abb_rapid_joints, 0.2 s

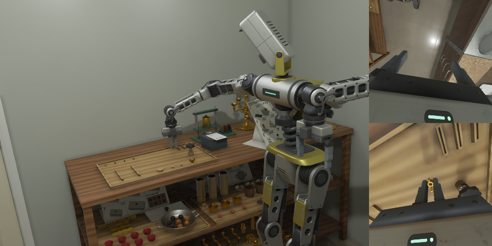R joints 40 78 -59 71 -93 71 91, 372 -574 64, 0 0 -100, -98 17 0, 14. L joints 33 114 -30 118 110 -86 15, 286 443 299, 0 0 -100, 0 100 0, 110. Torso joints 487. Base. Camera 1091 1279 774, -38 -88 -28, -90 42 -9
T_ROB_R: MoveAbsJ [40.5,78.4,-58.6,71.3,-93.1,70.6,90.8], vmax, fine, tool0;
T_ROB_R: g_MoveTo 14.3;
T_ROB_L: MoveAbsJ [33.2,113.9,-29.9,118.4,110.1,-85.5,14.9], vmax, fine, tool0;
T_ROB_L: g_MoveTo 110.0;
Set_torso [486.5];
Set_base [0.0,0.0,0.0];

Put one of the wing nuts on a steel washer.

T_ROB_R: MoveAbsJ [40.7,78.8,-58.4,71.7,-93.0,71.2,90.9], vmax, fine, tool0;
T_ROB_R: g_MoveTo 6.6;
Set_base [0.2,0.0,0.0];
